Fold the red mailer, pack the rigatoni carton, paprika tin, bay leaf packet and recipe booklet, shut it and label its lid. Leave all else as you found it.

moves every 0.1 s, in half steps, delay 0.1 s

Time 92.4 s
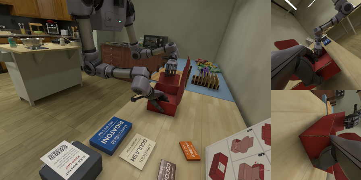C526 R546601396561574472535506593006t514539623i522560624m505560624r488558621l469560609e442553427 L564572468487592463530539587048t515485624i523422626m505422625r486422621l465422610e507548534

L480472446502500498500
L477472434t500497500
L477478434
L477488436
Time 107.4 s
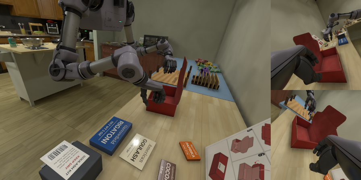C526 R523575373517599500583485555031t515523624i522569625m505570625r487570622l467571609e422548383 L562565471484589458484540590031t515476624i523430625m505430625r487430622l467429609e497546549

R465502457502538504500 L502484528486478525500
R465502459502538504500 L502486528486478523500
R465502459504538506500 L502486526488478523500
R463502457504538506500 L500484528488478525500
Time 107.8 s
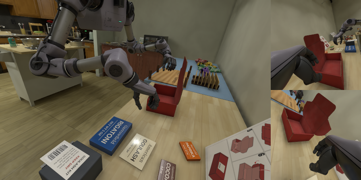C526 R515575363512599498596489527031t515523624i522569625m505570625r487570622l467571609e407539375 L562561476476581446460543581032t515477624i523430625m505429625r487430622l467429609e496536566

R465502455502538506500 L500484526486478525500
R465502457502538504500 L500486526486478525500
R465502457502540504500 L500486528488478525500i500499500r500499500l500499500
R463502457504540506500 L500486528488478525500
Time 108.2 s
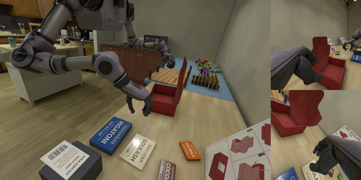C526 R508575355508600498600492503031t515523624i522569625m505570625r487570622l467571609e400533370 L562557481472572436443541571032t515477624i523430625m505429625r487430622l467429609e496528576

R463502455504540506500 L500484528486478525500
R463502457504538506500 L500484526486478525500
R463502455502538506500 L498484526488478525500
R465502457502538506500 L498486526488478525500
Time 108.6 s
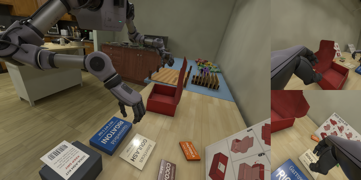C526 R500576346504600499597496475031t515523624i522569625m505570625r487570622l467571609e394523363 L562554486471560426426535557033t515477624i523429625m505429625r487429622l467428609e498514587

R469500460502536506500 L498486526488480523500
R480500474502524504500 L501492518493486516500
R491500489
R498500498500502500500 L500498500498500502500
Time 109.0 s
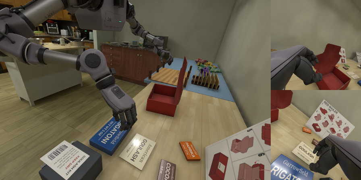C526 R494576339500600500589500453031t515523624i522569625m505570625r487570622l467571609e391514356 L562551491474551418414526544033t515477624i523429625m505429625r487429622l467428609e503498593

hold
hold
hold
hold
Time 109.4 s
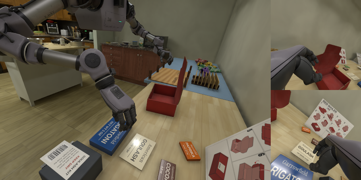C526 R494576338500600500588500453031t515523624i522569625m505570625r487570622l467571609e391514356 L562551491474550418414526544033t515477624i523429625m505429625r487429622l467428609e503498593

hold
L500500498
hold
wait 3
B491498504
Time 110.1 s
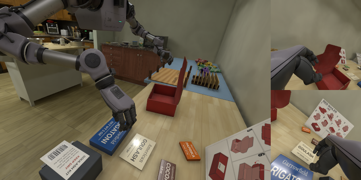C526 R494576338500600500588500453031t515523624i522569625m505570625r487570622l467571609e391514356 L562550491474550418414526544033t515477624i523429625m505429625r487429622l467428609e503499593

B476494511
B461489517
B454487520
B456487519
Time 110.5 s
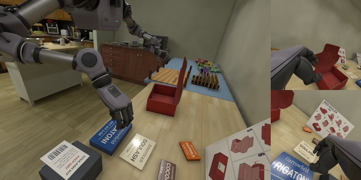C526 R489576341500600500589500455031t515523624i522569625m505570625r487570622l467571609e386514356 L553550495476550417413526542033t515477624i523429625m505429625r487429622l467428609e492499595

B468491513
B485496506
hold
hold
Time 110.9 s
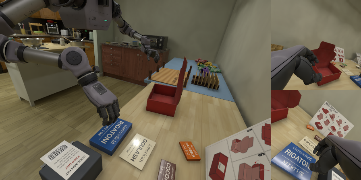C526 R478576344500600500591500459031t515523624i522569625m505570625r487570622l467571609e376514355 L536551500479550416411526538033t515477624i523429625m505429625r487429622l467428609e472499598

hold
hold
hold
hold
